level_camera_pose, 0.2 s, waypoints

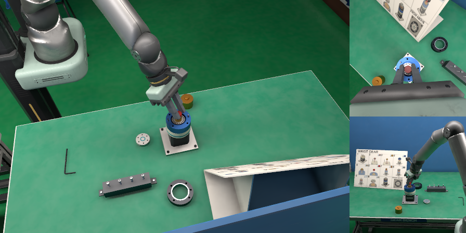R 1 677 537, 38 90 -23, -52 0 -86, 19. Camera 827, -1 79 61, 100 2 0
R500669384538590477448500414019

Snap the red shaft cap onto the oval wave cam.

R500669384538590478448501414000
